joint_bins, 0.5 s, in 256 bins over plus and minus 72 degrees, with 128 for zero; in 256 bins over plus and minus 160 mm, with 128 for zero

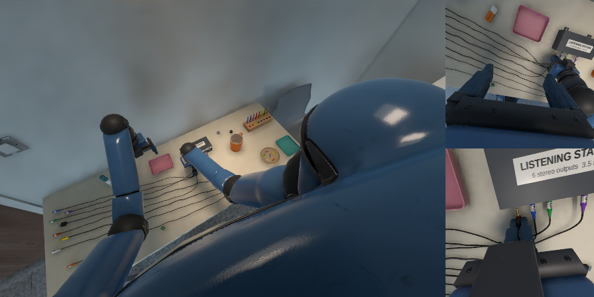R joints -9 17 60 -3 -66 13, 566 -150 34, 21 -1 -98, -7 -100 0, 8. L joints -20 31 85 1 -114 -159, 578 31 287, 4 -4 -100, 0 -100 4, 94. Torso joints 788. Base. Camera 87 -39 940, 44 -30 -85, -57 -82 0

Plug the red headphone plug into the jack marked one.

128 131 125 128 129 128 0 128 128 128 128 128 128 255 128 128 128 128
